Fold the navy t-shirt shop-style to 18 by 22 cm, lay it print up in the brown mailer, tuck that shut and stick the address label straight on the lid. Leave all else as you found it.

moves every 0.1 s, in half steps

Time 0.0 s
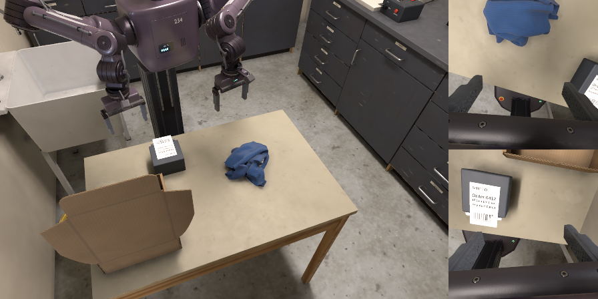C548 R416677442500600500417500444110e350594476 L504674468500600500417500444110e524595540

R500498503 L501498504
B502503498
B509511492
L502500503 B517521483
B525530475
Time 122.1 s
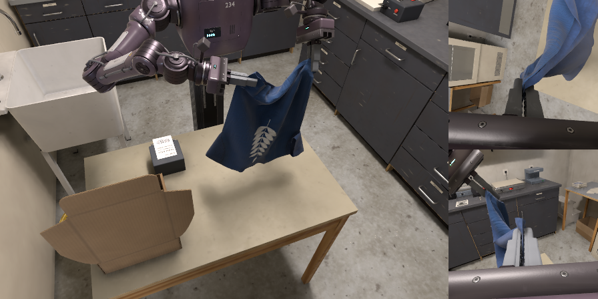C548 R520619424599517497496500400003e396641465 L562621439501578437463559572003e608590533

hold
hold
hold
R500500503
R501500504
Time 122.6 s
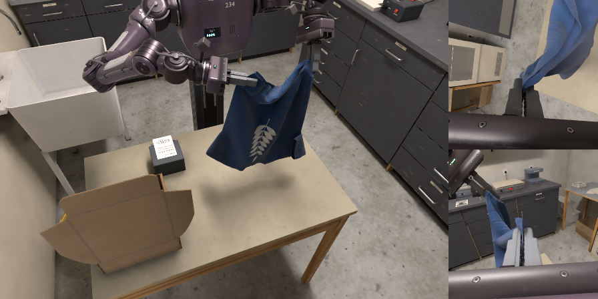C548 R520619424599517496496500400003e396641465 L562621439501578437463559572003e608590533

hold
hold
hold
hold
hold
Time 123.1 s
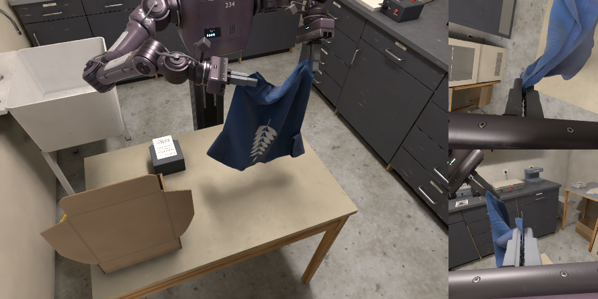C548 R520619424599517497496500400003e396641465 L562621439501578437463559572003e608590533

hold
hold
hold
hold
hold
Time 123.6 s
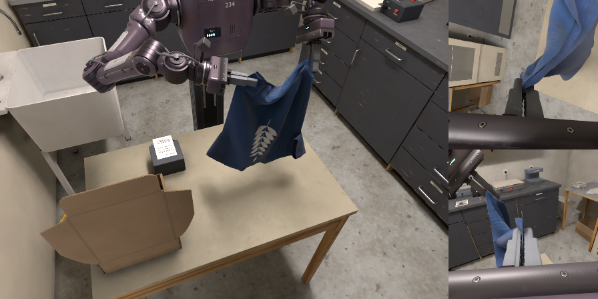C548 R520619424599517496496500400003e396641465 L562621439501578437463559572003e608590533

hold
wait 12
R497502502501500507500 L501502504503500498500e495490497
R493504501500498516500 L505504506509500495500e489478496
R490506500500498523500 L511506507513500494500e483466495
R487510500501498527500 L513510507518500493500e479460493
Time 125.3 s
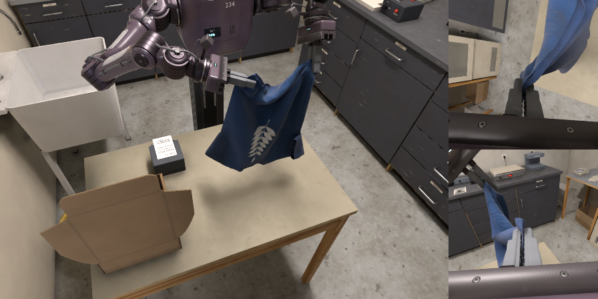C548 R519620424595530498497500400003e397637463 L564622440504583444465554577003e606586533

R486510498501498530500 L515510509519500492500e474458490
R484510500499498531500 L516510510519500492500e473458491
R484508500501498530500 L515508509519500492500e471460490
R486508501501498527500 L513508510518500493500e470466488
R488506502501498520500e519466485 L509506508512500496500e477476490
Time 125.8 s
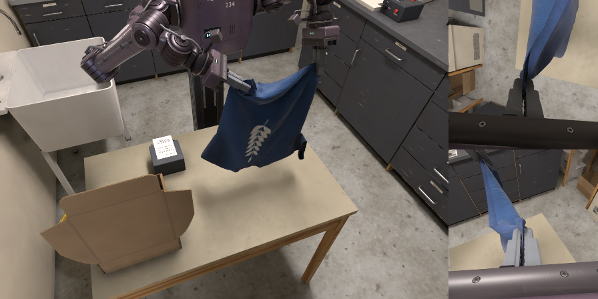C548 R515623423584554500499500400003e403626457 L568625441510591459468542585003e599575532

R494504502500498513500e511472491 L505502506508500497500e485486491
R497500502499500506500 Le491492492
L501498504
hold
hold
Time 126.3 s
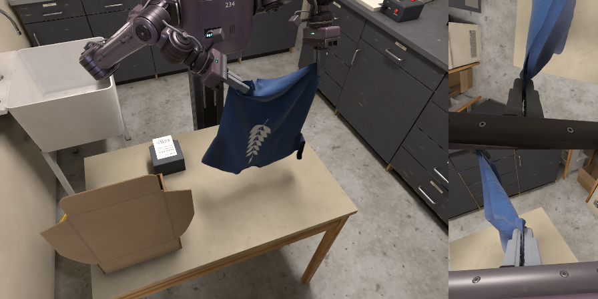C548 R514624423582557500500500400003e403622456 L568625442511592461468540586003e597572531

hold
hold
L500500503
L500502503
hold
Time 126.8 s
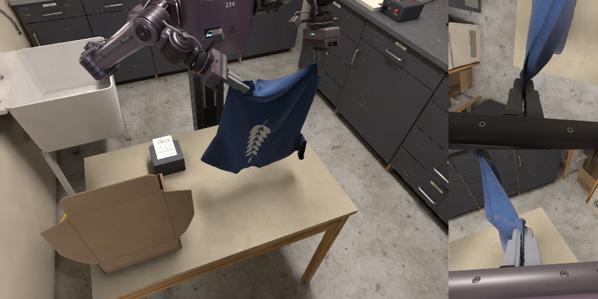C548 R514624422582557500500500400003e403622456 L568626441511592461468540586003e598573531

hold
hold
hold
hold
hold
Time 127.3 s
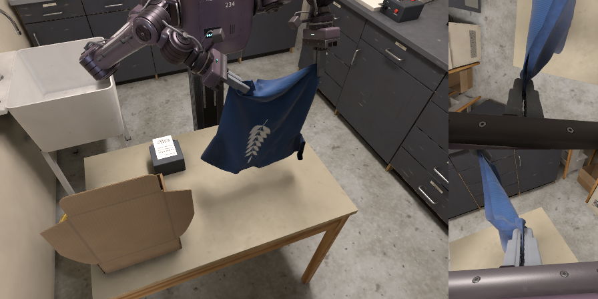C548 R514624422582557500500500400003e403622456 L568626441511592461468540586003e598573531

hold
hold
hold
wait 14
R493502521499496506500e494488502 L495502519504500502500e495492504
R484504541499494508500e481476508 L488506540507500502500e495484517
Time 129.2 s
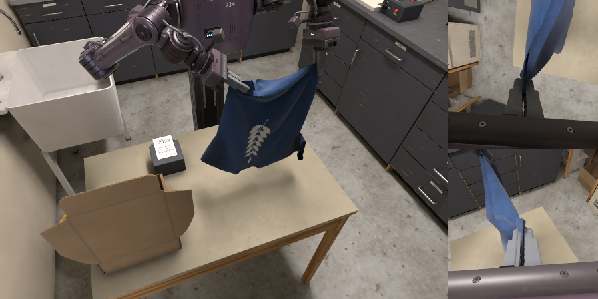C548 R514624424581558501501500400003e402621456 L568626443510592462468539586003e597572532

R472506561497492512500e468470515 L480508565510500503500e498478530
R466508576497490515500e465466520 L472510581512500503500e497476538
R464510583498488517500e468466521 L472512586514500504500e494474541
R462512581498486517500e472470520 L473514585517500505500e492474542
R464512577498488517500e475468520 L473514582517500505500e491476540
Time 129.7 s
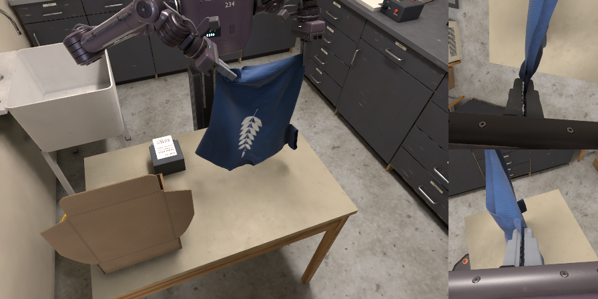C548 R505627443572569506511498401003e392612462 L561629463508596473467528590003e597565544

R466514576498488517500e476468521 L475516581514500504500e497486538
R464512580498488517500e479472519 L473514582514500504500e497488538
R462510581498488517500e484474518 L473514585515500503500e497492535
R462510581498486517500e485474517 L473512585515500503500e505500529
R463512578498486517500e488474517 L473512582514500504500e511508524
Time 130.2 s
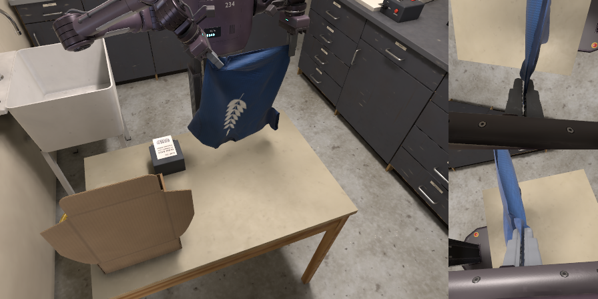C548 R495631464559580512522498402003e386605468 L554634485505599486466515593003e597563555

R466512573498488517500e492478512 L474514577514500504500e512510521
R468510566500490516500 L476512570514500504500e509510518
R476506550499492511500 L483508552510502503500e507508512
R485502532499494508500 L489504534507502502500e505504506
R492500516 L494502518504500502500
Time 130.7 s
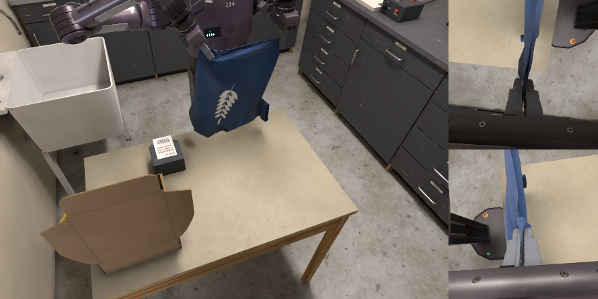C548 R487633480548586515530500405003e384601471 L548637502502600495466505594003e599565560

L499500506
R500500503
hold
hold
hold
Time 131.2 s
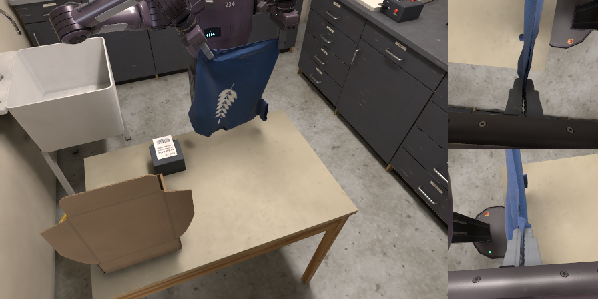C548 R487633480548587516530500405003e384601471 L548637502501600496466505594003e599565561

hold
hold
hold
hold
hold
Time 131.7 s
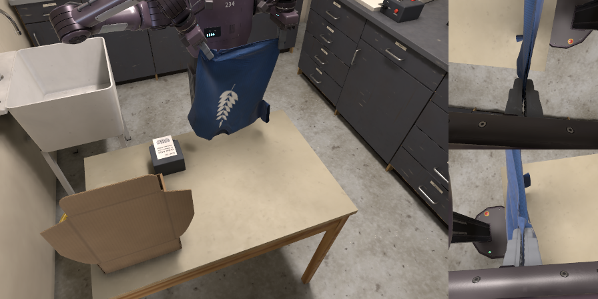C548 R487633480548587516530500405003e384601471 L548637502501600496466505594003e599565561

hold
hold
hold
hold
hold
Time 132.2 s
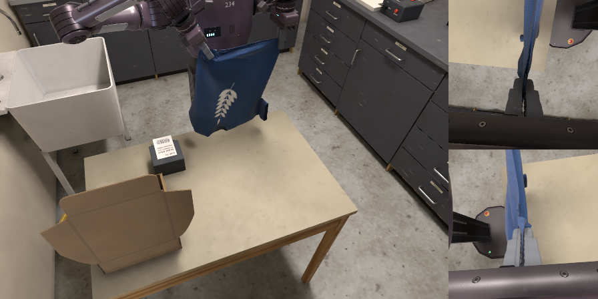C548 R487633480548587516530500405003e384601471 L548637502501600496466505594003e599565561

hold
hold
hold
hold
hold
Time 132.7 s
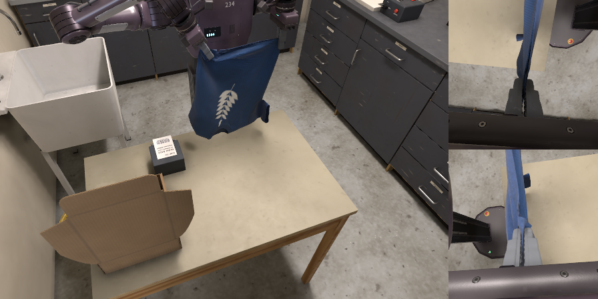C548 R487633480548587516530500405003e384601471 L548637502501600496466505594003e599565561

hold
hold
hold
hold
hold
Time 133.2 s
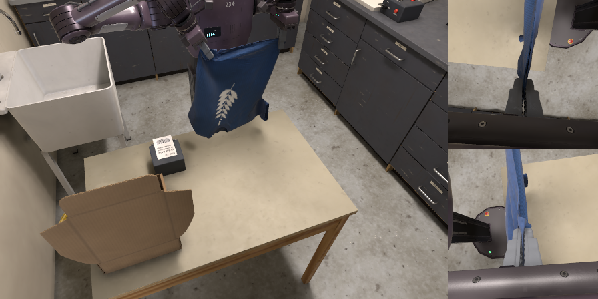C548 R487633480548587516530500405003e384601471 L548637502501600496466505594003e599565561

hold
hold
hold
hold
hold
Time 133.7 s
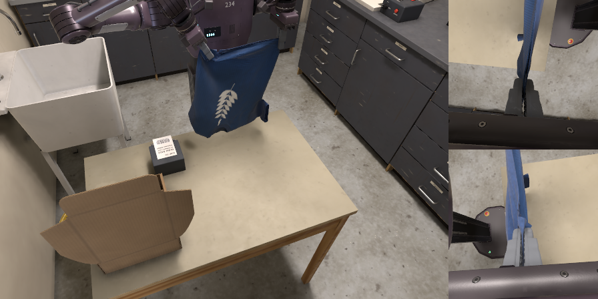C548 R487633480548587516530500405003e384601471 L548637502501600496466505594003e599565561

hold
hold
hold
hold
hold
hold
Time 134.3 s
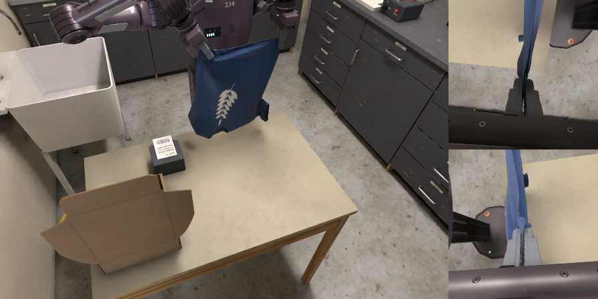C548 R487633480548587516530500405003e384601471 L548637502501600496466505594003e599565561

hold
hold
hold
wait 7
R508512507501500494500 L511486507
R517524509503500490500 L522472511
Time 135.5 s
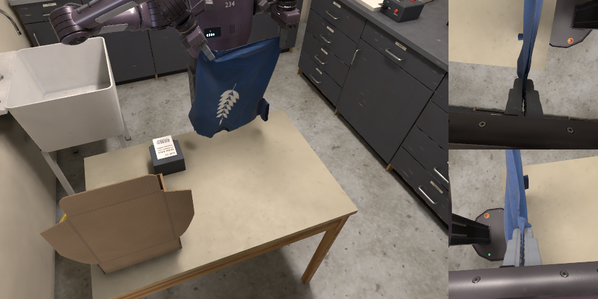C548 R488635481550585516530500405003e383602471 L550635502501600496466505594003e600566561

R522528511503500490500 L526466513
R522526511503500490500 L523470513e494496525
R513516507 L515482509e492492516
L505492503
R497500502500500500500
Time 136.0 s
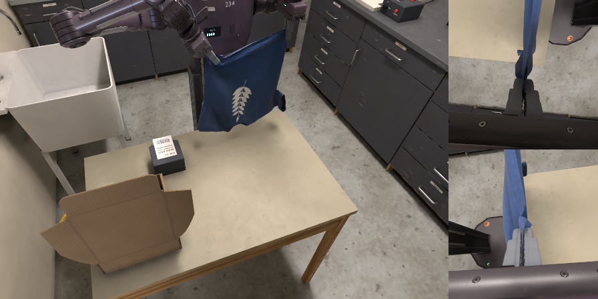C548 R492639482555582518531500405003e382605472 L554630504501600496466505594003e599565567

hold
hold
hold
hold
R498500501
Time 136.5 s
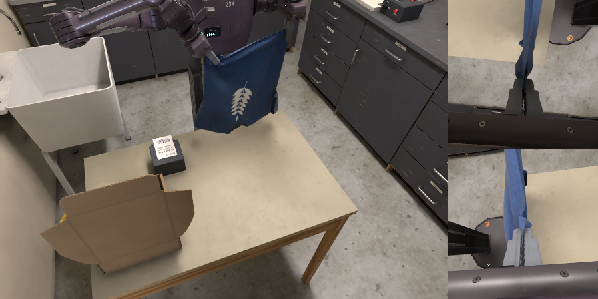C548 R492639482555582518531500405003e382605472 L554630504501600496466505594003e599565566

hold
hold
hold
hold
hold
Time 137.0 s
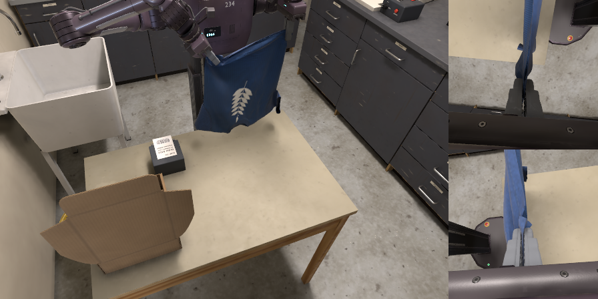C548 R492639482555582518531500405003e382605472 L554630504501600496466505594003e599565566

hold
hold
hold
hold
hold
hold
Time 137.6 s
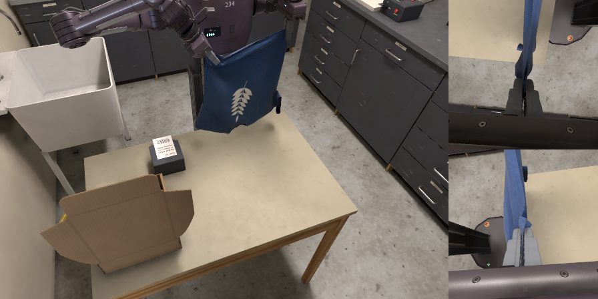C548 R492639482555582518531500405003e382605472 L554630504501600496466505594003e599565566

hold
hold
hold
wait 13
R507504502 L510502503499500498500
R517508499 L521506501498500494500e497498510
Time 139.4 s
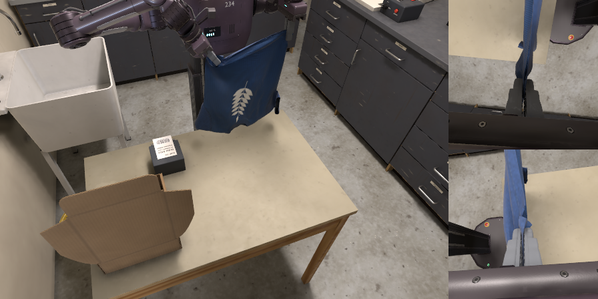C548 R493640482555582518531500405003e383605471 L555630504502600495466505594003e599566567

R527516496 L533514497495500491500e497498512
R532524495 L538522493493500488500e501502507
R529532492 L535530490494498487500
R523536490 L528534488494498487500
R512540486 L517538486
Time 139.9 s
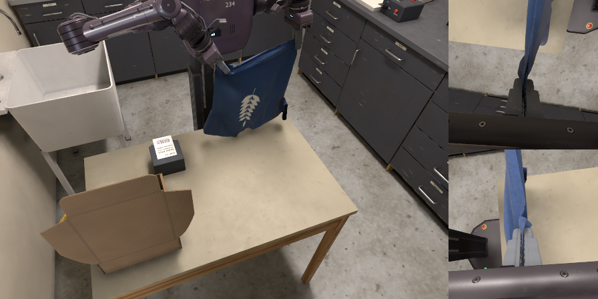C548 R501648479555582518531500405003e390607465 L564638501513599490466514593003e599566567

R503544488 L507540487
R501544489 L503542488
R500544487 L501542489
R500544487 L503544488e503504478
R500544487 L503544488
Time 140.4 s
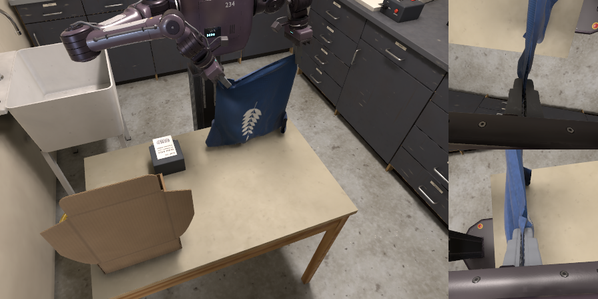C548 R502660475555582518531500405003e390612464 L565650496514599490466514593003e601568561

R497544487 L502542486
R495542484501502502500 L498540481
R484536480501504502500 L487534477
R473528478501506502500 L476526476
R463522479502506503500 L466520476
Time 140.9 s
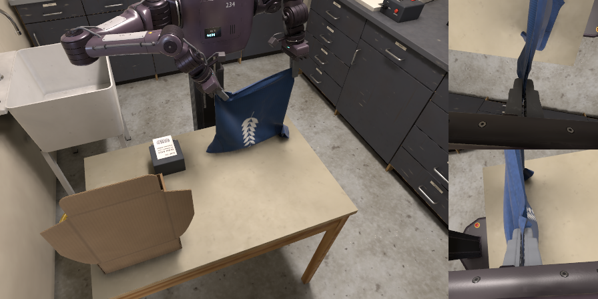C548 R499670470555582518528502404003e388616466 L562660490514599490466514593003e600568551

R459518477502504503500e474498526 L461516477
R459516477501504502500e471496528 L461512477e472484448
R460512478501504502500 L461512477e470484450
R461510480501502502500 L463510479
R464510483501502502500 L467508481
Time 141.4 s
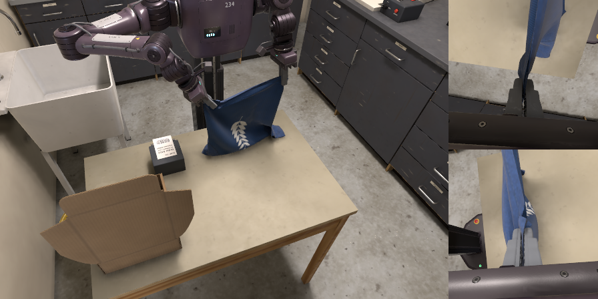C548 R489673464555582518525504403003e380616474 L552663483514599490466514593003e593564538

R473506488501502502500 L476504486
R482502494 L484502492
L492500499
hold
hold
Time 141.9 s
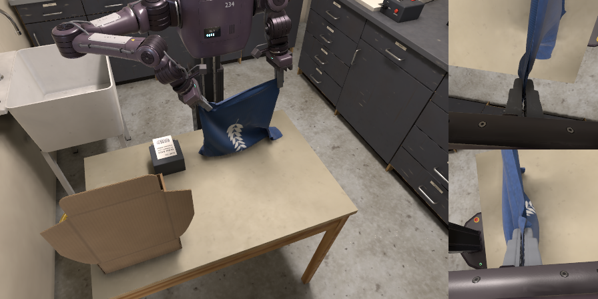C548 R485674462555582518524505403003e377616477 L549664481514599490466514593003e590564533

L501498502
hold
hold
hold
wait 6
Re503504495 L501498504e498504504
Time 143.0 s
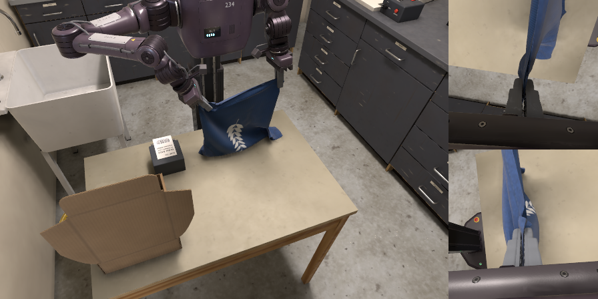C548 R485674462555582518524505403003e377616477 L549664481514599490466514593003e590564533

R500498503e503512495 L501496504e497510510
R500496503e503518495 Le497516512
Re503520495 L500496503500500500500e498520514
Re503524495 Le497524515
Re505528493 Le497526518
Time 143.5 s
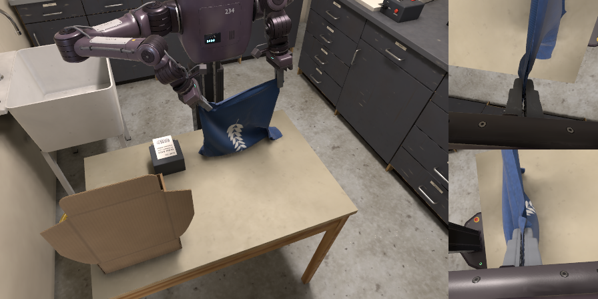C548 R485674462555582518524505403003e377621477 L549664481514599490467514593003e590568537

Re505530493 Le497528518
Re505530493 Le497530518
Re507530492 Le497530518
Re507530492 Le494530518
Re508528491 Le494528515
